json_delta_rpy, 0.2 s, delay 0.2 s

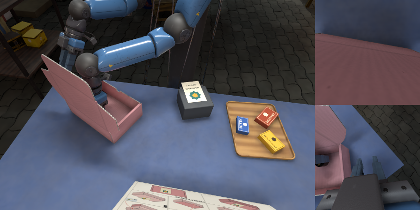R 502 -218 135, 62 0 -79, 0 -100 0, 26. L 558 -4 39, 17 0 -99, 0 -100 0, 53. Base. Camera 770 443 638, -52 -37 -77, -60 80 2

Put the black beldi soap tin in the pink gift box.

{"left": {"position": {"x": 0.5, "y": -0.2, "z": -1.3}, "grip": 0.73}}
